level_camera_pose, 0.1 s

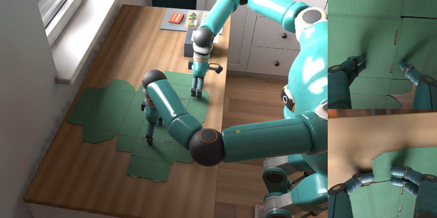R 123 947 1039, -4 99 -15, -22 -16 -96, 32, tips 0 -26 130, 12 23 130, -12 23 130. L -46 932 821, -4 100 2, -23 1 -97, 75, tips 0 47 145, 12 -44 146, -12 -45 146. Base. Camera 951, -1 71 71, 100 1 0
R531737510496599485478484404032t500500500i500500500m500500500 L489733455496600502477501403075t500500500i500500500m500500500 B500500500

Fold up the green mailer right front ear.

R530735509496599484478484404030t500501501 L489736455495600501477499403076t500497500i500492502m500499500
